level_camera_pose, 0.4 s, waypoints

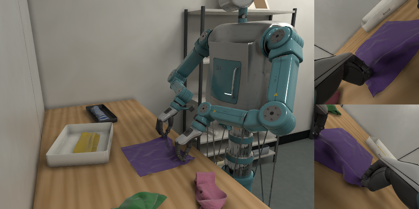R 29 495 1135, -6 100 -2, -93 -6 -37, 0, tips 16 41 123, 21 56 125, 4 54 124. L 104 516 927, 0 100 0, 91 0 41, 0, tips 15 -49 121, 23 -53 125, 4 -52 123. Base. Camera 532, -1 29 96, 100 2 0
R507624534494600498407494463000t500500500i500500500m500500500 L526629482500600500591500541000t500500500i500500500m500500500 B500500500

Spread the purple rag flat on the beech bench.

R510627536499600500408499462000t502522490i499483493m500493497 Lt503486493i497515493m500503499
